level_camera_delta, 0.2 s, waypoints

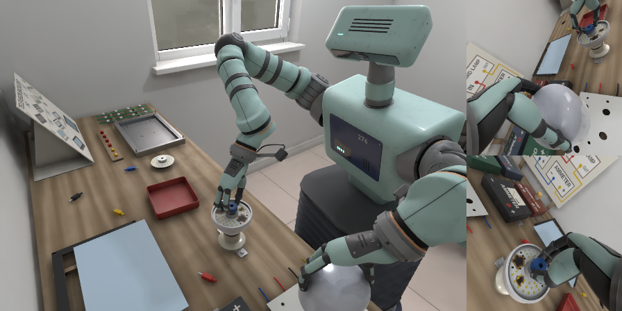R -3 462 495, 0 100 1, -65 0 -76, 19, tips 14 24 104, 17 55 105, 3 54 104. L 159 398 259, 0 100 0, 100 0 -2, 81, tips 13 13 102, 19 -89 104, 4 -89 105. Base. Camera 591, 0 54 84, 100 0 0

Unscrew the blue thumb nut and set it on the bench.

R499499501499455500485t499510497i500491498m500497499 L500500500500500500494t498480503i497528503m501514501 B500500500
